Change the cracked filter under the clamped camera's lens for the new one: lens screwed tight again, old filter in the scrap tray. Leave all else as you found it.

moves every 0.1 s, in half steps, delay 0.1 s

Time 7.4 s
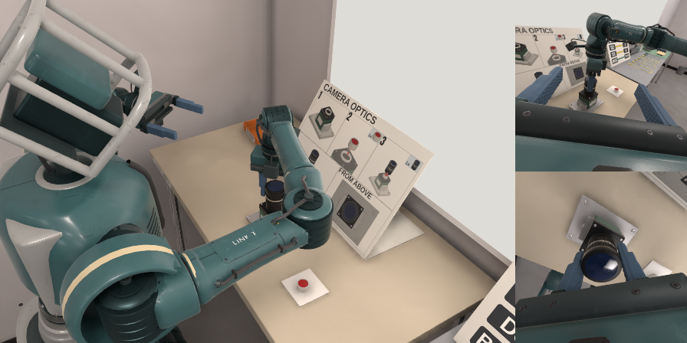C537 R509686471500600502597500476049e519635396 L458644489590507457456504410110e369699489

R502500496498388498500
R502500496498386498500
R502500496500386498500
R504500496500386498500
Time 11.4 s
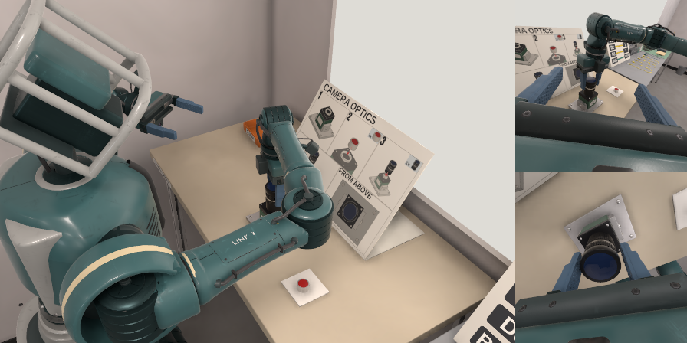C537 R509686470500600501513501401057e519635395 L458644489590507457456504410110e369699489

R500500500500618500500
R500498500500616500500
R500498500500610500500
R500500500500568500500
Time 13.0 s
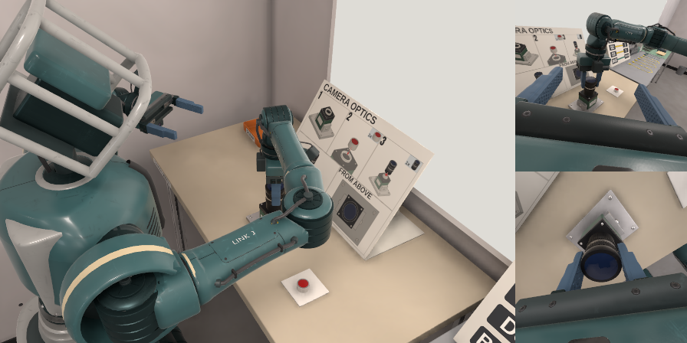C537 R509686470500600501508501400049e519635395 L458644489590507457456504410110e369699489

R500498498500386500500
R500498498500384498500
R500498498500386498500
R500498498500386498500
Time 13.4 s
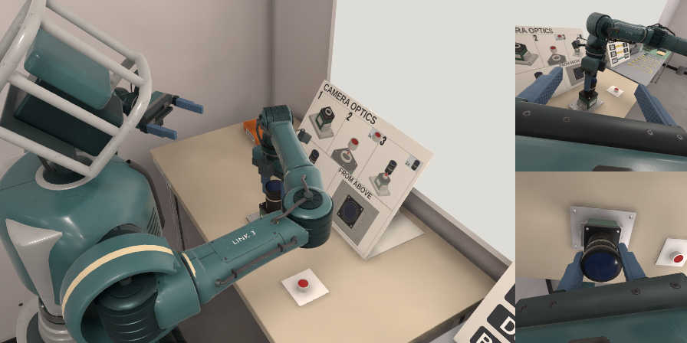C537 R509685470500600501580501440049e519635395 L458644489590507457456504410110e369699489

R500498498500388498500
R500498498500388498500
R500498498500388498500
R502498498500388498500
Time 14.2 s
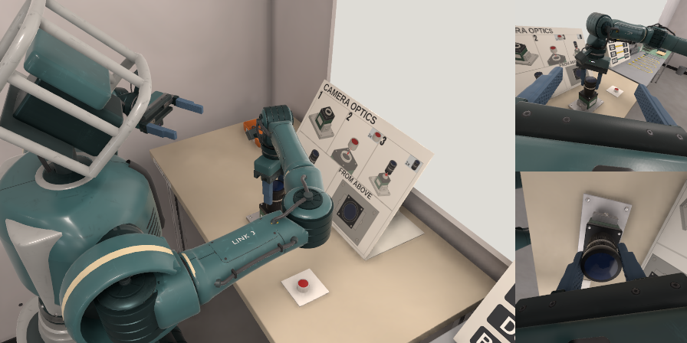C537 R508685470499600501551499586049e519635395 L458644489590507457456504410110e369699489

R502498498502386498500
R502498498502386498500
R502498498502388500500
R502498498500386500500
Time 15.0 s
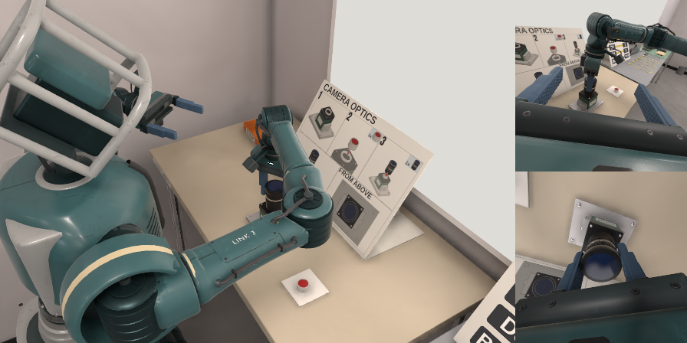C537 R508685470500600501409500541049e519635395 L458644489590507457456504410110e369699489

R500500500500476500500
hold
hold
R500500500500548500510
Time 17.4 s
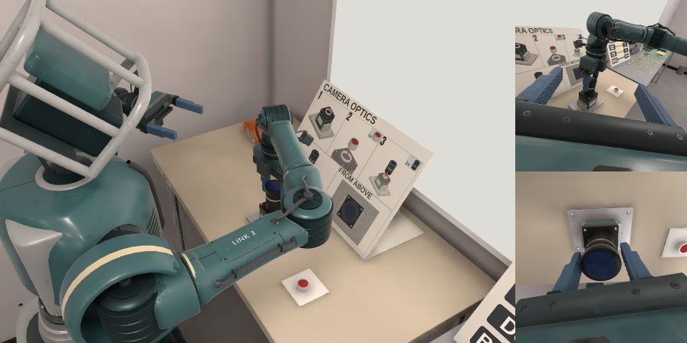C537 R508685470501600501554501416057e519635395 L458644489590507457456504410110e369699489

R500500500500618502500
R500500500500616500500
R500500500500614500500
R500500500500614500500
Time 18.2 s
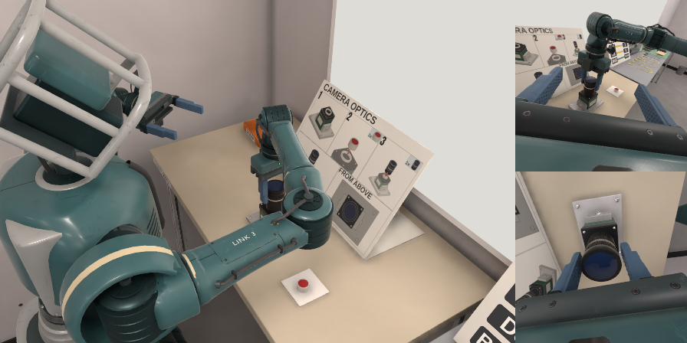C537 R508685470500600501415501447057e519635395 L458644489590507457456504410110e369699489

hold
R500500500500482500481
R500500500500460500500
R500500500500428500500
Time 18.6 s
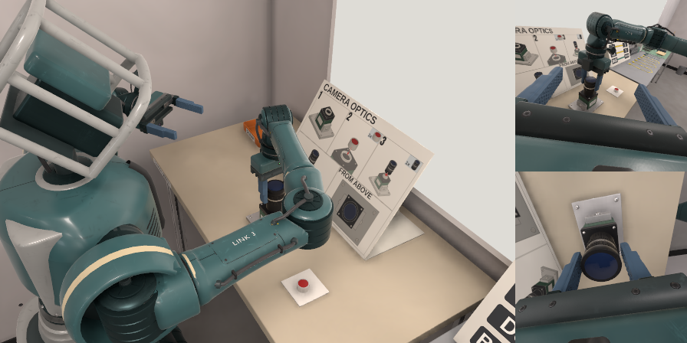C537 R509685470500600501417501445057e519635395 L458644489590507457456504410110e369699489

R500500500500402500500
R500500500500390500500
R500500500500388500500
R500500500500386500500
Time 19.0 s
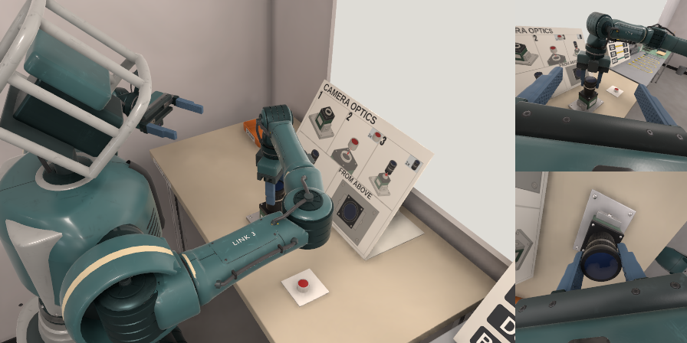C537 R509685470500600501467501406049e519635395 L458644489590507457456504410110e369699489

R500500498500388498500
R500500498500388498500
R500500498500386500500
R500500498498386500500
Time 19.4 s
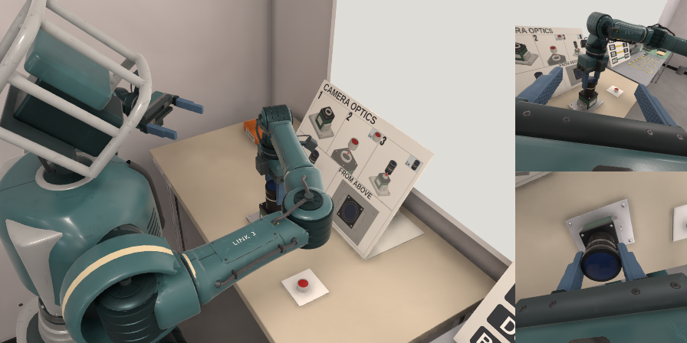C537 R509685470500600502549501413049e519635395 L458644489590507457456504410110e369699489

R500500498498386498500
R500500498500386498500
R500500498500388498500
R500500498500386498500
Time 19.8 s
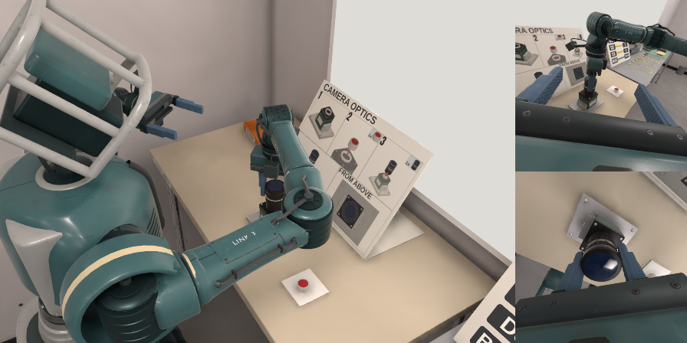C537 R508685470500600502598501478049e519635395 L458644489590507457456504410110e369699489

R500500498500388498500
R502500498500388498500
R502500498500386498500
R502500498502386498500
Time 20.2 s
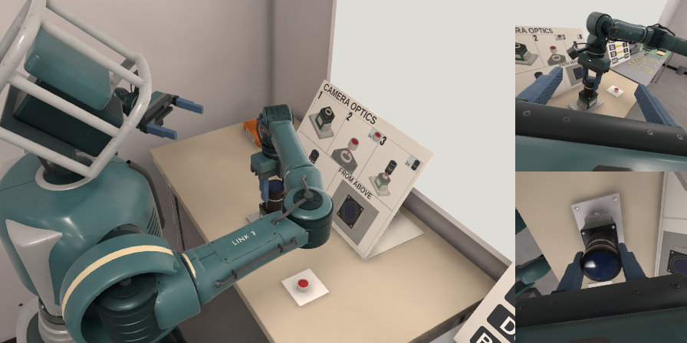C537 R508685470499600501582500558049e519635395 L458644489590507457456504410110e369699489

R502500498502388498500
R502500498502388498500
R502500498502386498500
R500500498502386500500
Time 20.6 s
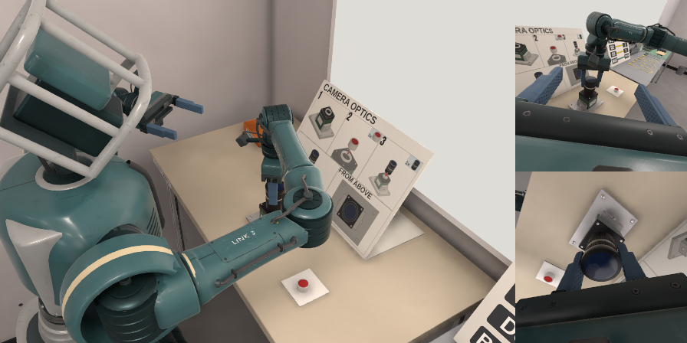C537 R508685470500600501512499599049e518635396 L458644489590507457456504410110e369699489

R500500500502386500500
R500500500502388500500
R500500498502388500500
R500500498500386500500
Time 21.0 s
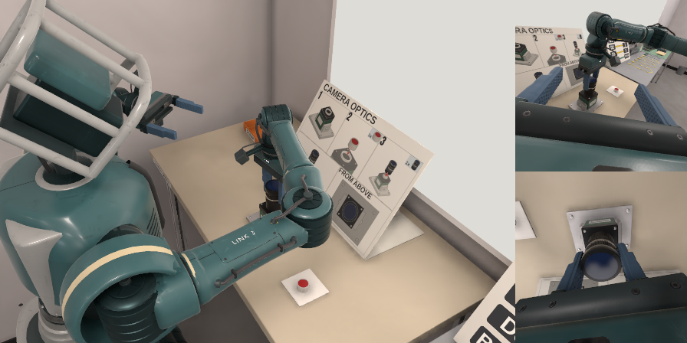C537 R508685470500600501434499575049e518635396 L458644489590507457456504410110e369699489

R500500498500394500500
R500500498500434500500
hold
hold
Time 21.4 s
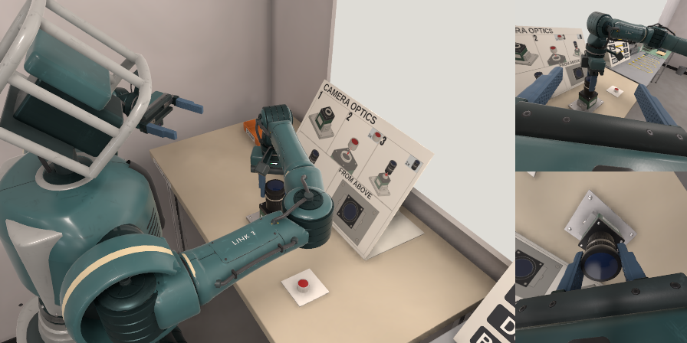C537 R508685470500600502401500514049e519635395 L458644489590507457456504410110e369699489

hold
R500500498500546500510
R500500498500590500508
R500500500500610502500
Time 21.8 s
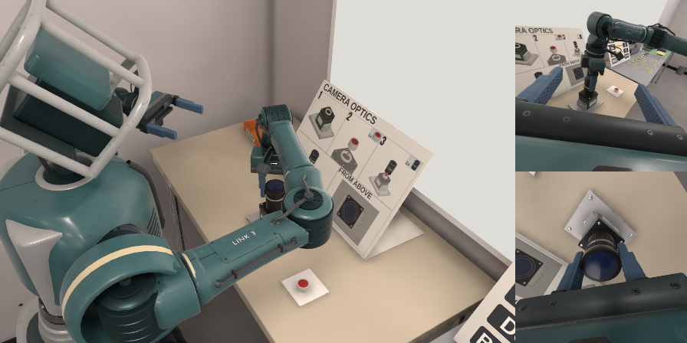C537 R508685470500600502403500524049e519635395 L458644489590507457456504410110e369699489

R500500502500610502500
R500500502500610500500
R500500500500610500500
R500500500500610500500
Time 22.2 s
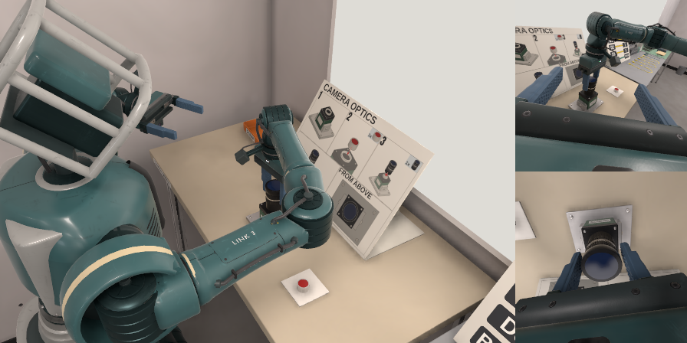C537 R509685470500600501451499587057e519634395 L458644489590507457456504410110e369699489

R500500500500610500500
R500500500500610500500
R500500500502610500500
R500500500502608500500
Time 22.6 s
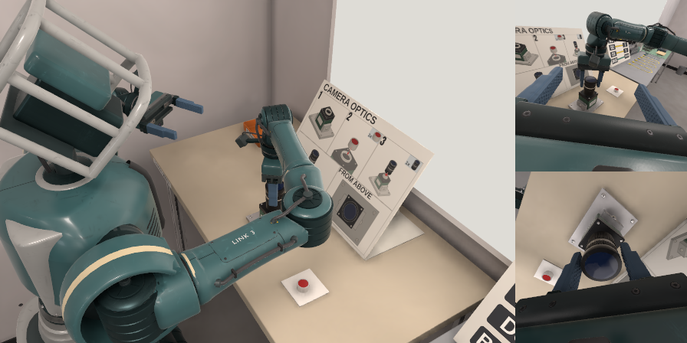C537 R508685470500600501530499595057e518634396 L458644489590507457456504410110e369699489

R500500500500608500500
R500500500500610502500
R500500500500608500500e500508500
R502500500500610500500
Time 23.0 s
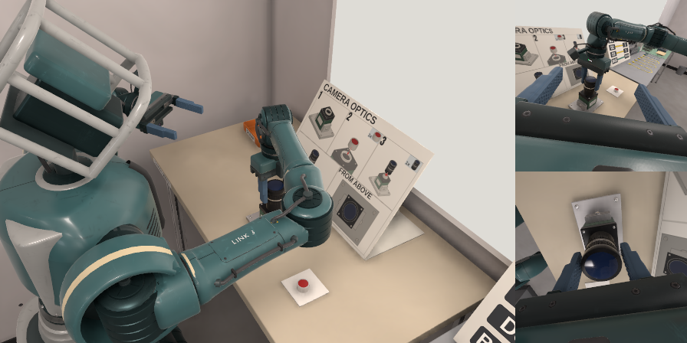C537 R508685470500600501590499544057e519634395 L458644489590507457456504410110e369699489

R500502500500602500500
R500502500500564500500
hold
hold
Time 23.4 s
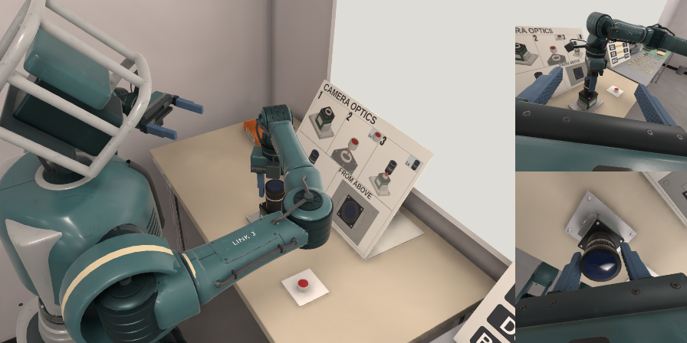C537 R509685470500600501598500478057e519635396 L458644489590507457456504410110e369699489

R500500500500500500500
hold
R500498500500496500482
R500498500500482500500
R500500500500462500500
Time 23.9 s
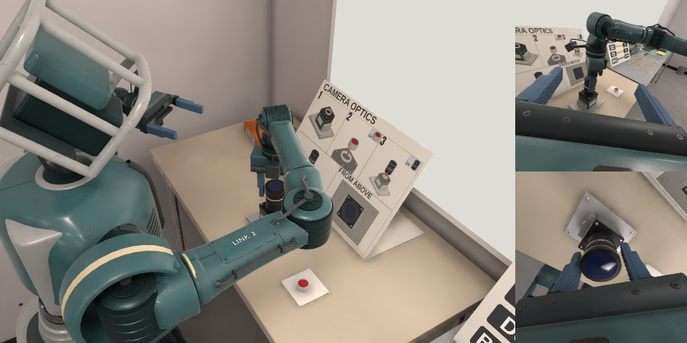C537 R509685470500600501597500477055e518635396 L458644489590507457456504410110e369699489

R500500498500428500500
R500500498500398500500
R500500498500386500500
R500500500500382500500
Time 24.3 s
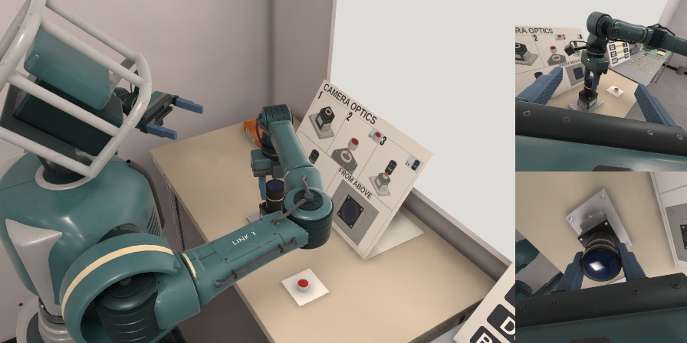C537 R508685470500600501596500527049e519635395 L458644489590507457456504410110e369699489

R500500500500380500500
R500500498500380498500
R500500498500380498500
R500500498500382500500
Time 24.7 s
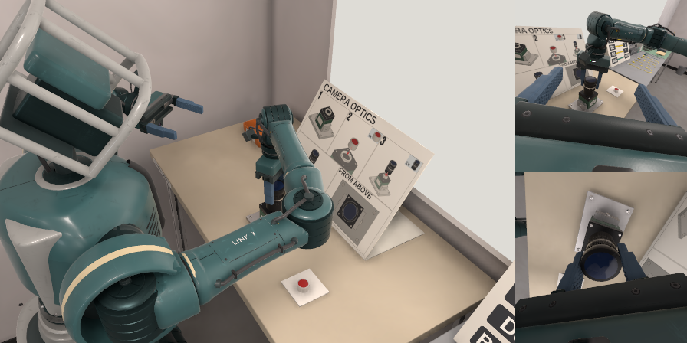C537 R508685470500600501541499591049e519635395 L458644489590507457456504410110e369699489

R500500498500380500500
R500500498500380500500
R500500498500382500500
R500500498500382500500
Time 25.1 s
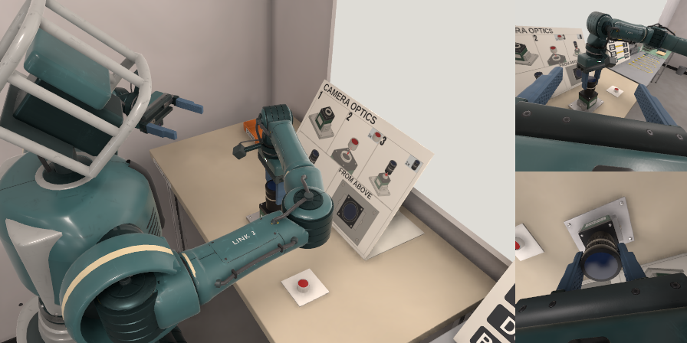C537 R508685470500600501455499589049e519635395 L458644489590507457456504410110e369699489

R500498498500380500500
R500496498500388500500
R500492498500430500500
R500490498500474500500
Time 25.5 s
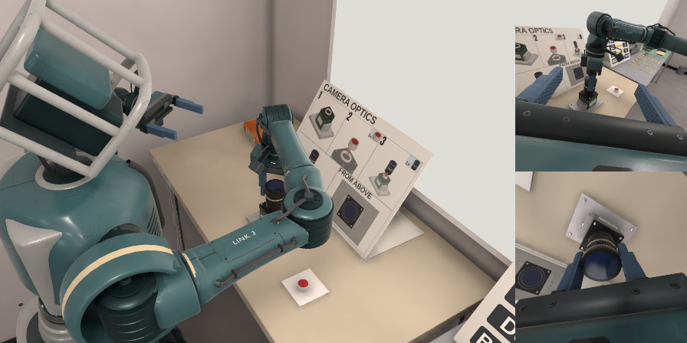C537 R508685470500600501403499524049e519635395 L458644489590507457456504410110e369699489

R500488498
hold
hold
R500498498500500500500
hold
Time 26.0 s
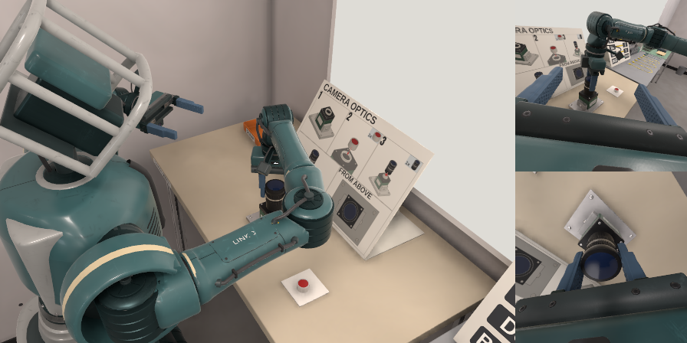C537 R508685470500600501401500512049e519635395 L458644489590507457456504410110e369699489

hold
hold
R500500500500500500500
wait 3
R500494498500550500510
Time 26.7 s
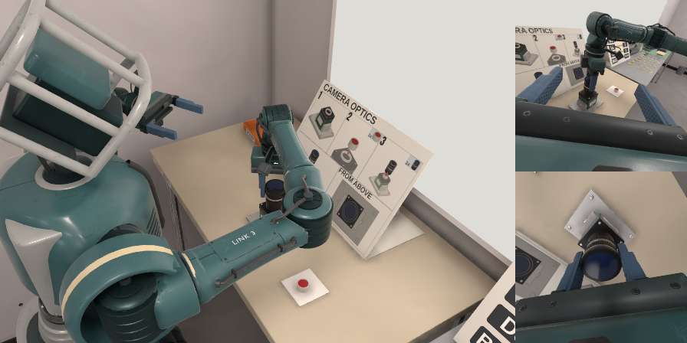C537 R508685470500600501401500512049e518635396 L458644489590507457456504410110e369699489

R500490498500598500508
R500490498500618500500
R500498500500618500500
R500502500500618500500
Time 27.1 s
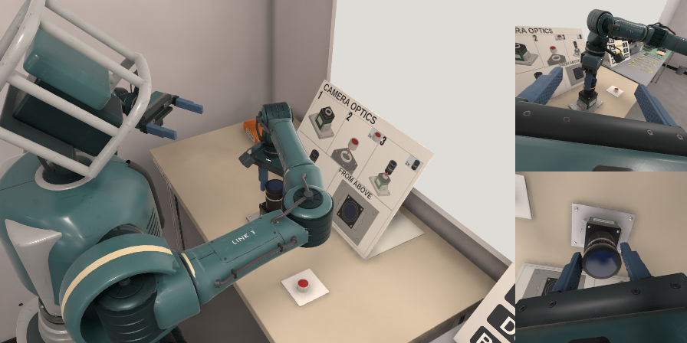C537 R508683470500600501430499571057e519634395 L458644489590507457456504410110e369699489

R500502500500616500500
R500500500500616500500
R500500500500618500500
R500502500502618500500
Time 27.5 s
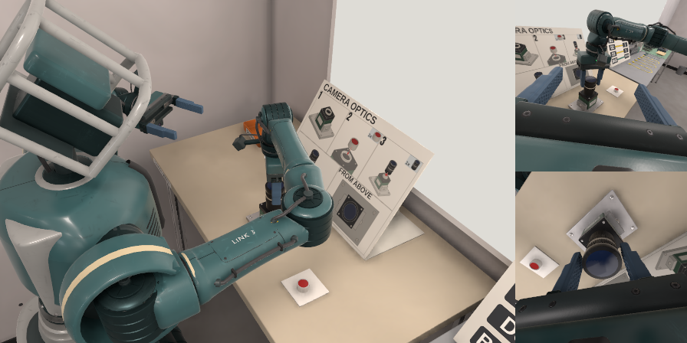C537 R508684470500600501509499600057e519634395 L458644489590507457456504410110e369699489

R500502500502616500500
R500502500500616502500
R500500500500616502500
R500500500500618500500
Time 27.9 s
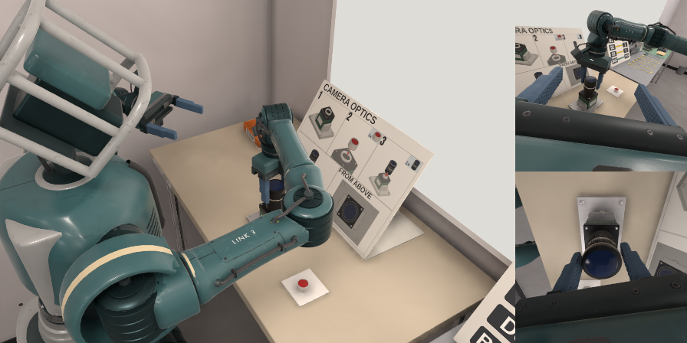C537 R508684470500600501581499558057e519634395 L458644489590507457456504410110e369699489

R500500500500618500500
R500502502500618500500
R500502500500618500500
R500502500500616500500
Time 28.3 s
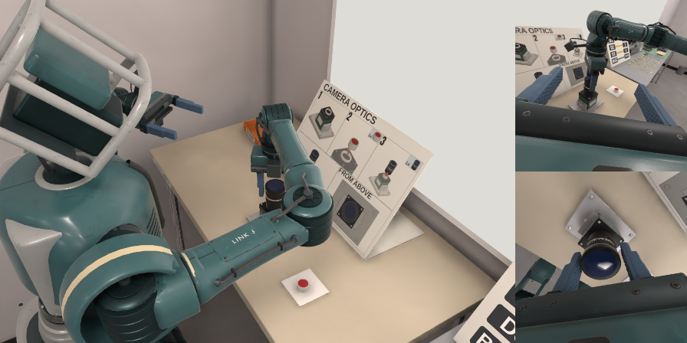C537 R509684470500600501597500475057e519633395 L458644489590507457456504410110e369699489

R500500500500616500500
R500500500500616500500
R500502500500616500500
R500502500500616500500
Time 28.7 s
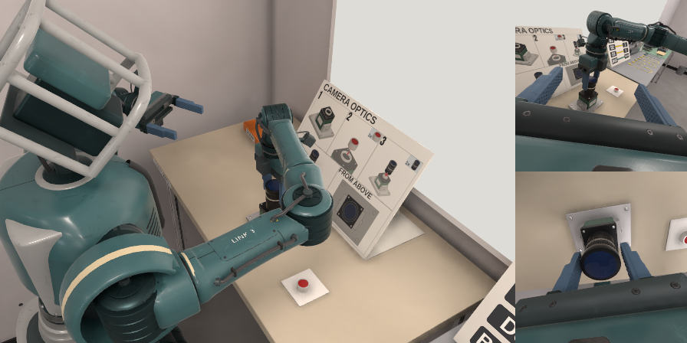C537 R508684470500600501544501410057e519633395 L458644489590507457456504410110e369699489

R500500500500616500500
R500500500500618500500
R500500500500616500500
R500502500500614500500
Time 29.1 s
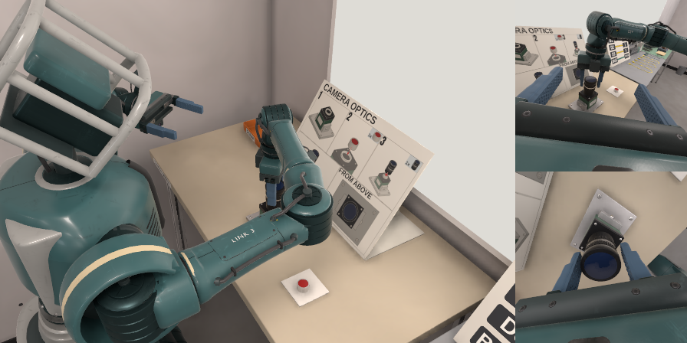C537 R509685470500600501460501408057e518633395 L458644489590507457456504410110e369699489

R500502500500608500500
R500500500500568500500
R500498500500526500500
hold
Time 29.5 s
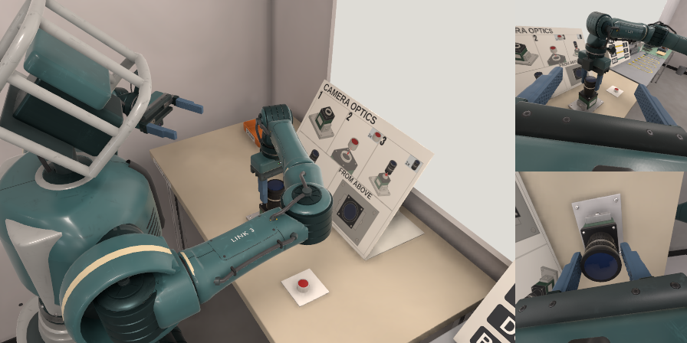C537 R508685470500600501414501449057e518633396 L458644489590507457456504410110e369699489

R500500500
R500500500500496500481
R500500500500482500500
R500502500500462500500
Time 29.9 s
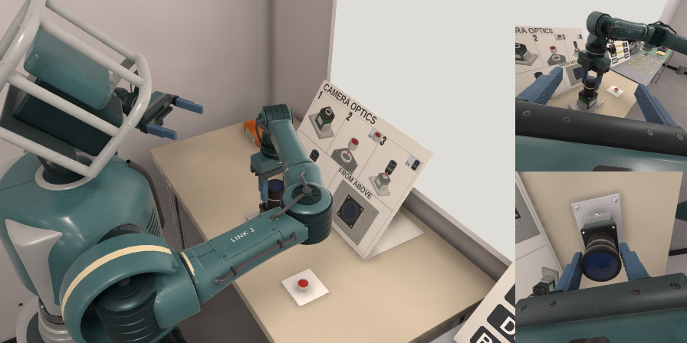C537 R509685470500600501415501447050e518632396 L458644489590507457456504410110e369699489

R500502500500430500500
R500502500500402500500
R500502500500388500500
R500502500500388500500
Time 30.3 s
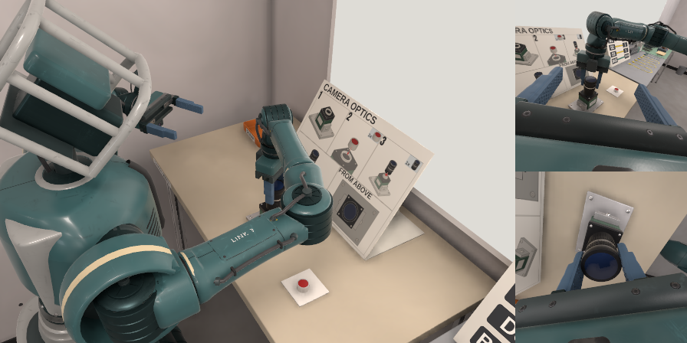C537 R509685470500600501457501410049e518633395 L458644489590507457456504410110e369699489

R500502500500388500500
R500502500500386500500
R500502500500386500500
R500502498500386500500
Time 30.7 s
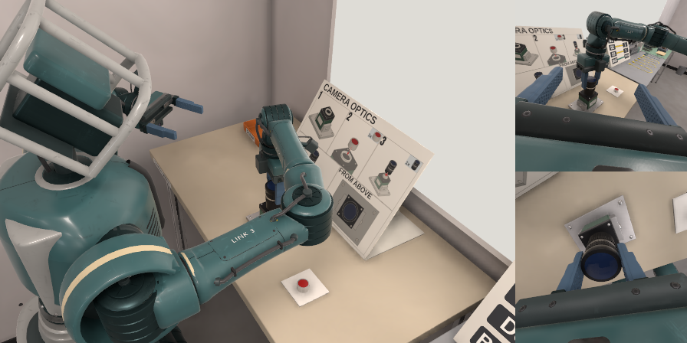C537 R509685470500600501539501408049e519633395 L458644489590507457456504410110e369699489

R500502498500386500500
R500502498500388498500
R500502498498388498500
R500502498498388500500
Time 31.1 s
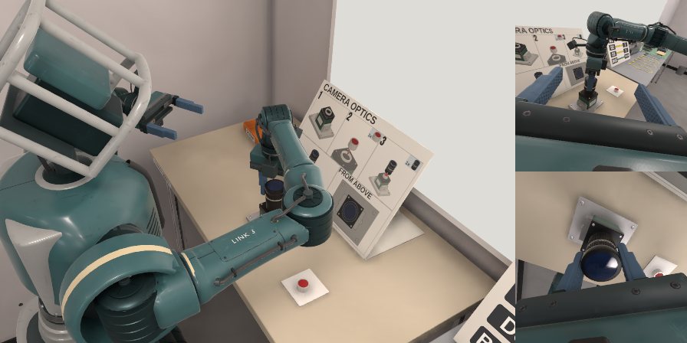C537 R508685470500600502595500468049e519633395 L458644489590507457456504410110e369699489

R502502500498386500500
R502502498500388500500
R500502498500388498500
R502502500500386498500
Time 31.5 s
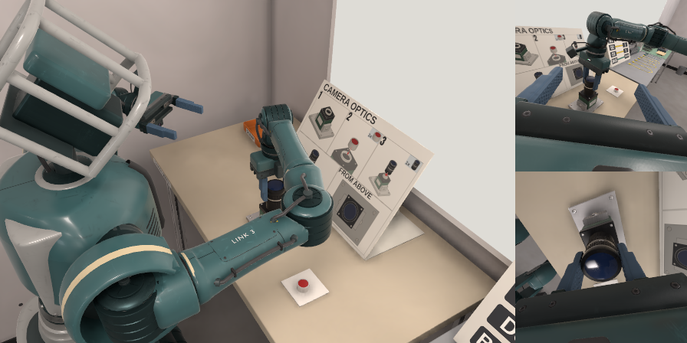C537 R508685470500600502587499549049e519634395 L458644489590507457456504410110e369699489

R502502500500386500500
R500502500500388500500
R500502500500388500500
R502502500500388500500
